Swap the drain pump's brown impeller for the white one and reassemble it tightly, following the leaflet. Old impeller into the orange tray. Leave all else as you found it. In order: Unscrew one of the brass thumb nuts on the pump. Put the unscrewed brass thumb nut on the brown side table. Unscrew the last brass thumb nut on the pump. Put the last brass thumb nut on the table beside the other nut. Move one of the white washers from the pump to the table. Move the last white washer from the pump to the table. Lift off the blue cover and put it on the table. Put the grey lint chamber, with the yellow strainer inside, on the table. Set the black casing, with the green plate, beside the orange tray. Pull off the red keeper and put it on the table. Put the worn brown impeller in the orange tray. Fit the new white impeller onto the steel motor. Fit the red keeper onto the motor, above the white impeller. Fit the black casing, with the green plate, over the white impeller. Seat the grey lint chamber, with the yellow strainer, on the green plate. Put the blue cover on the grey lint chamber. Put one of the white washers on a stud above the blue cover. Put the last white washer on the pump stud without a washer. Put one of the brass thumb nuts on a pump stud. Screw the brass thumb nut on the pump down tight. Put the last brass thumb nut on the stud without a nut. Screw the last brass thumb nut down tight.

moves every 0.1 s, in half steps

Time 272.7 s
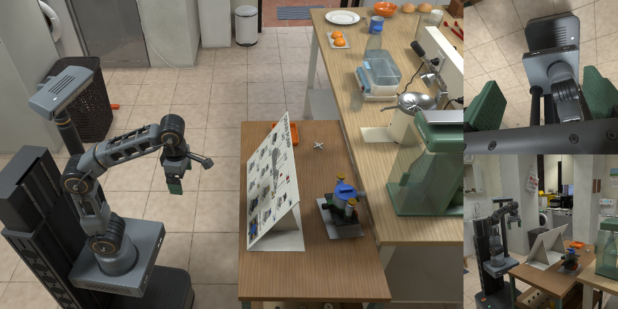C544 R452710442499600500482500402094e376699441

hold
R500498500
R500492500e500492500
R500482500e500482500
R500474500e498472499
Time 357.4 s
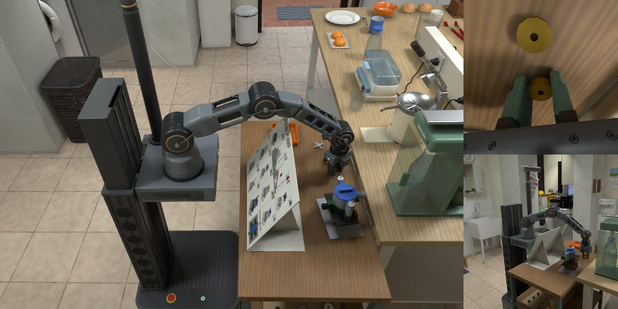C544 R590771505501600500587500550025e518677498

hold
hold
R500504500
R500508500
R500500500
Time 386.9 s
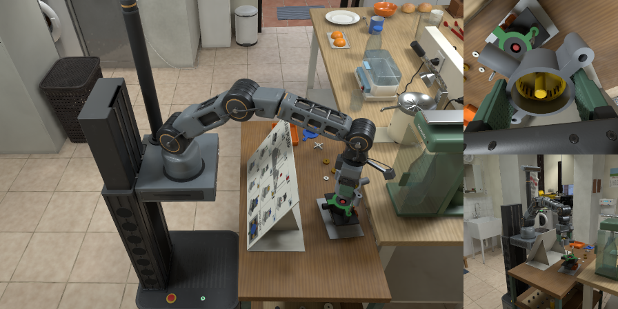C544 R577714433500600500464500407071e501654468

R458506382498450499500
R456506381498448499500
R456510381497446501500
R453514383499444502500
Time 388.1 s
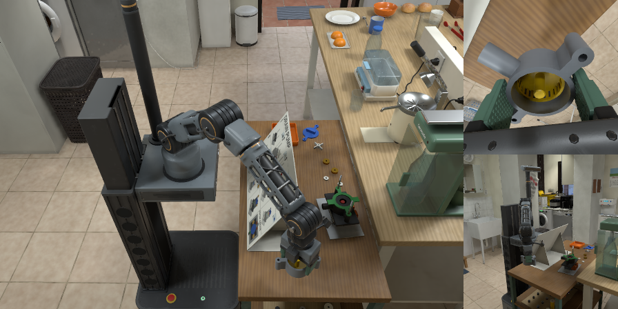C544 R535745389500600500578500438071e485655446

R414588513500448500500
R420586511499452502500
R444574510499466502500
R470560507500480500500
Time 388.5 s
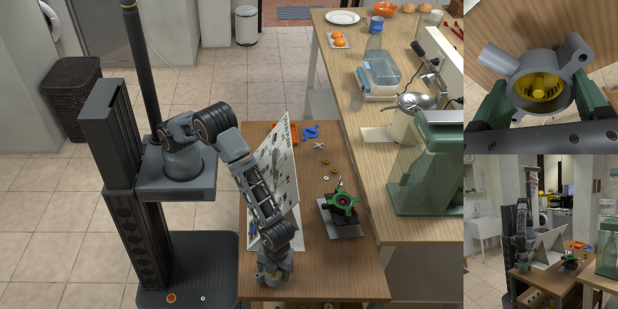C544 R520762392500600500593500464071e481655443

R487540501500492500500
R496528500
R500512500
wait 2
R500500500500500500500
hold
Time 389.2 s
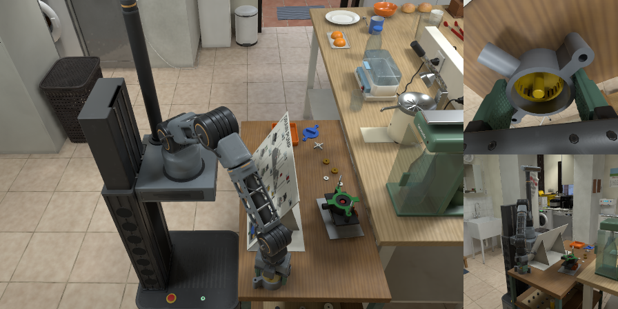C544 R519766392500600500594500466071e482658441

hold
hold
hold
hold
hold
hold
R500500500500500500517
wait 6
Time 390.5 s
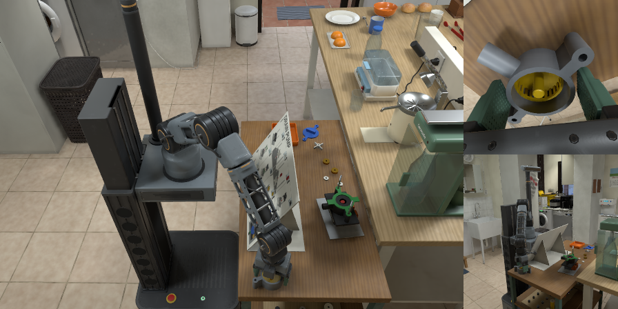C544 R519766392500600500594500466085e482658441

hold
hold
hold
R500478500
R502454501498498499500
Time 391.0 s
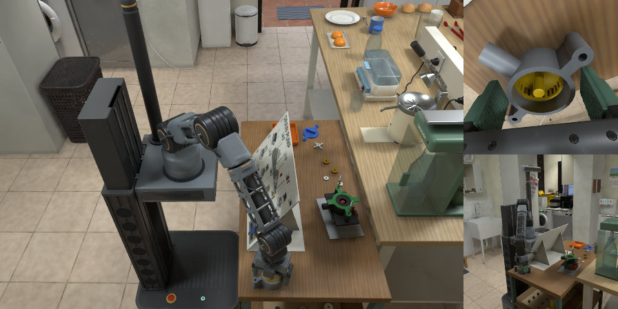C544 R519766392500600500594500466088e482657442

R508438503498492499500
R520436505500486500500
R553436505502476501500
R585438508500468500500
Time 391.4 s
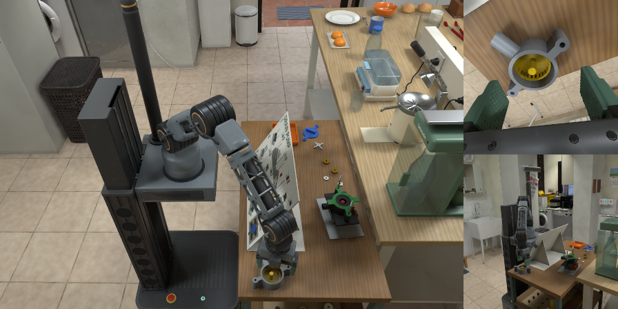C544 R525751392500600500597500476088e481652446

R604440511500464500500
R609438511500462500500
R611436511500462500500
R611438515500460500500
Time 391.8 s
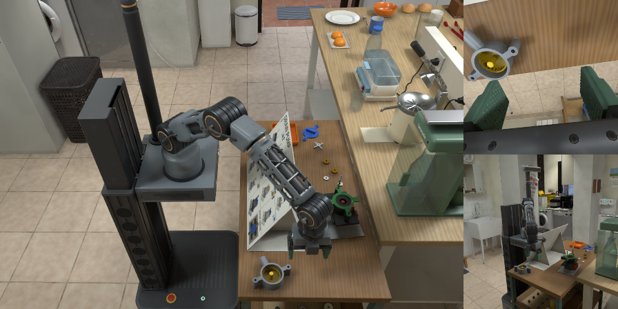C544 R547738394500600500600500503088e490657449

R610442528500458500500
R603446546500456500500
R593456570500454500500
R578468591501452498500
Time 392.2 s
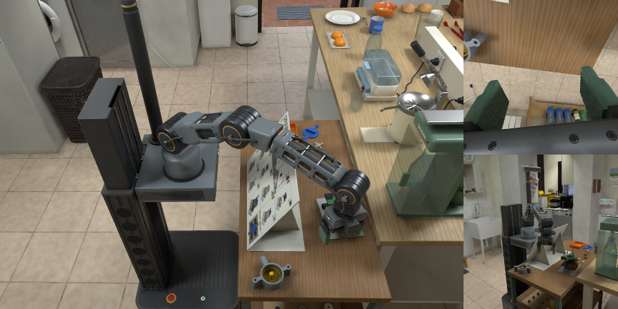C544 R569726404499600500594501535088e500666452

R557482609501454498500
R542492621500458500500
R530498625500460500500
R526502625500462500500
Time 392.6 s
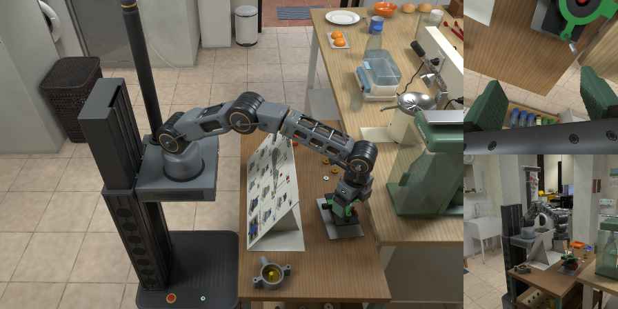C544 R579724428500600500578500563088e503660464

R521504614500466500500
R517508598500468500500
R512520564501474498500
R507530530501484498500
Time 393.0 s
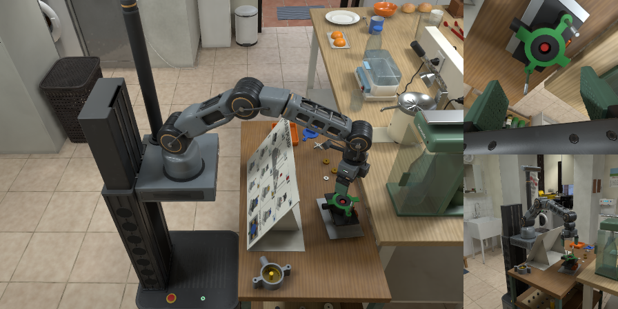C544 R583726448500600499561500579088e504656473

R502524508500492500500
hold
R500500500
hold
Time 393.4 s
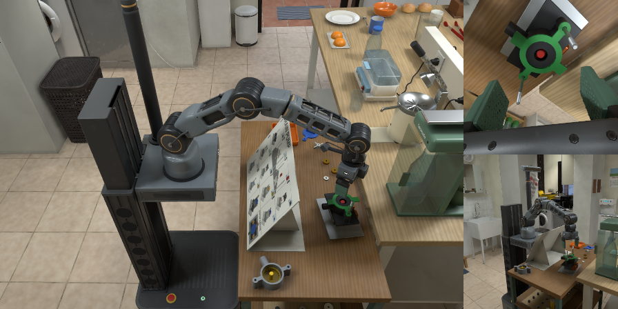C544 R583729450500600499558500581088e505657474

R501504498
R501522498
R501542498
R501562498
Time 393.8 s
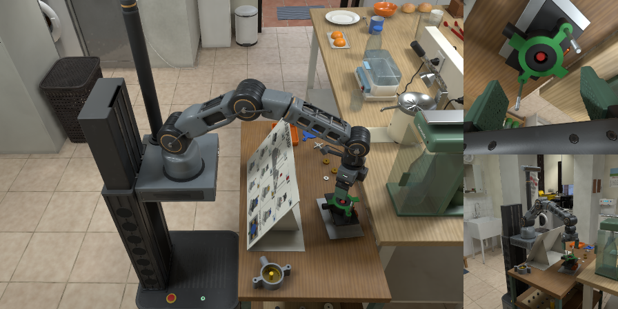C544 R583734449500600499558500581088e506658473

R503570499
R500568500
R500560500
R500546500
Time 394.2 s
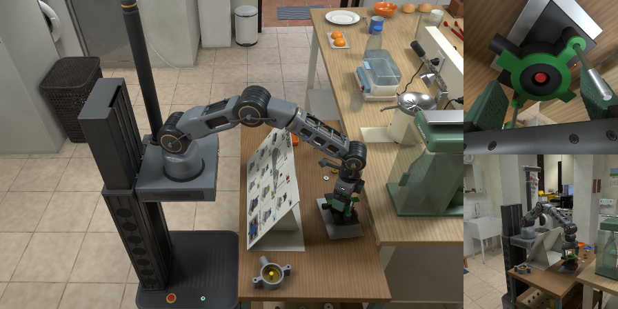C544 R583748449500600499558500581088e509664472

R500534500
R500518500
hold
hold
R500500500500500500460
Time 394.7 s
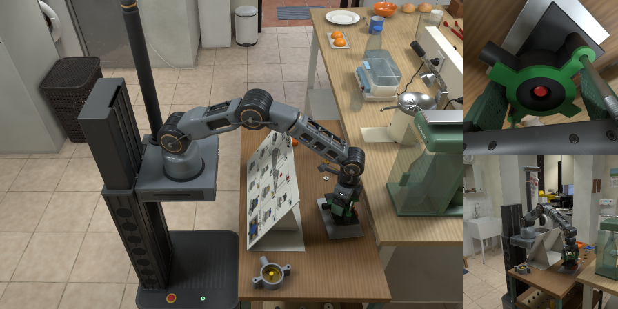C544 R583752449500600499558500581088e510666472

R500500500500500500460
R500500500500500500460
hold
R500500500500500500460
R500500500500500500460
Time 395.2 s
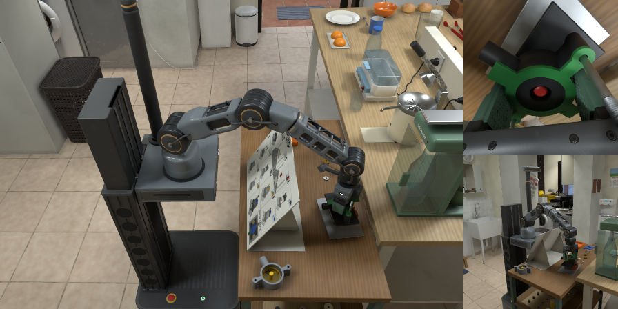C544 R583753449500600499558500581071e510666472

R500500500500500500490
R500500500500500500490
R500500500500500500490
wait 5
R500474500
R500448500
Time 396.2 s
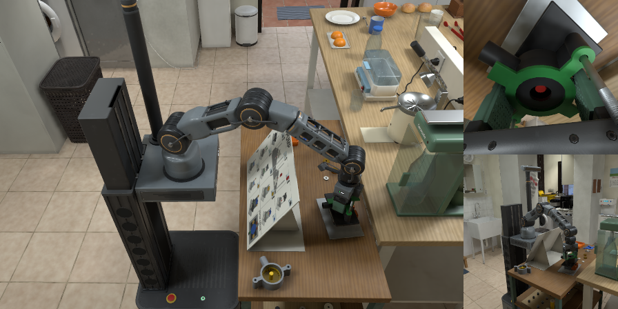C544 R584749449500600499558500581071e510665472

R500430500
R499426502
R500426500
R500426500
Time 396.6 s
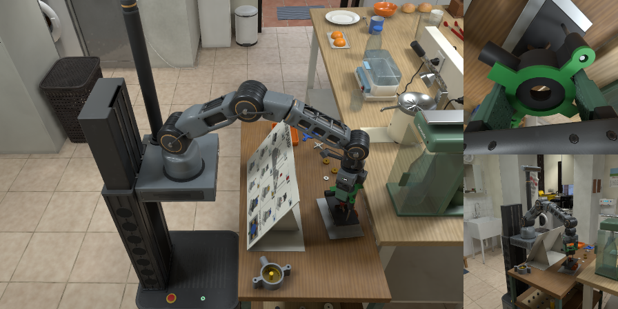C544 R583734449500600499558500581071e506659473

R498426499
R500426500502502501500
R498428503502508501500
R496434510500518500500
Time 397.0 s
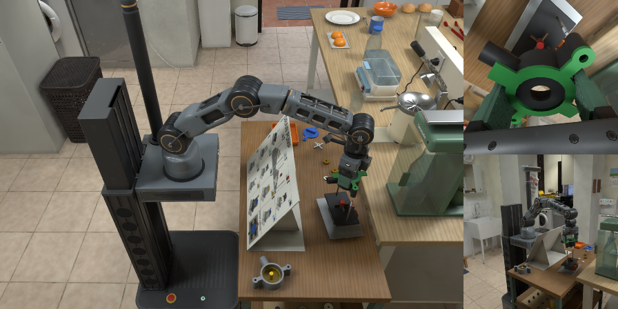C544 R583718450500600500562500579071e503655474

R492452532500538500500
R486472560500556500500
R482486593500574500500
R476490614503588499500
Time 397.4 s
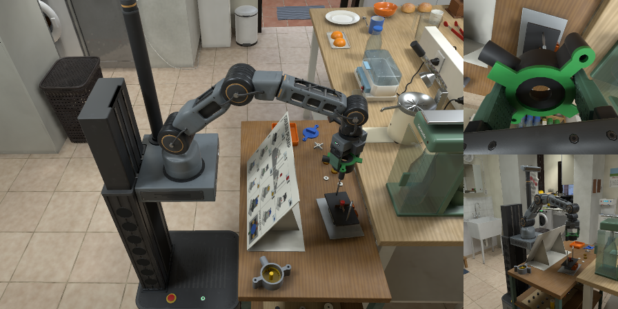C544 R580713464500600499590500544071e499649480

R472492624503596499500
R473492627502598501500
R473492627502596501500
R474490625503594499500
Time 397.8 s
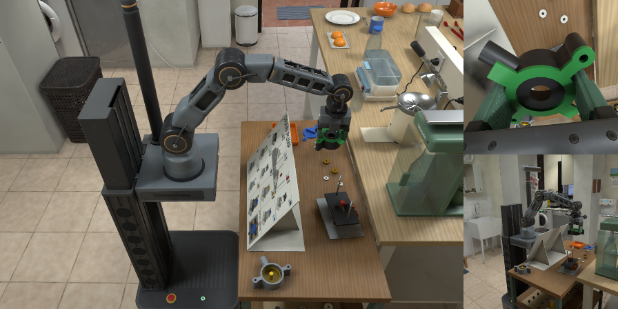C544 R575711491500600499597500475071e492642491

R474490625503596499500
R474492625502596501500
R471494626502598501500
R467498625503596499500
